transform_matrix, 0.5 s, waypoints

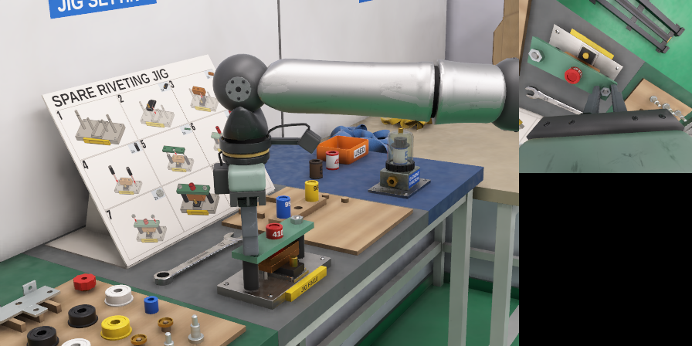R 455 555 84, 0 0 -100, -57 82 0, 20. Camera -113 1349 495, 54 -78 -30, -83 -56 -4
matrix: -0.819 -0.574 -0.001 0.455 -0.574 0.819 -0.004 0.555 0.003 -0.002 -1.000 0.084; gripper: 0.020

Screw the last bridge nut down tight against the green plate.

matrix: -0.823 -0.568 -0.002 0.455 -0.568 0.823 -0.004 0.555 0.003 -0.002 -1.000 0.093; gripper: 0.028
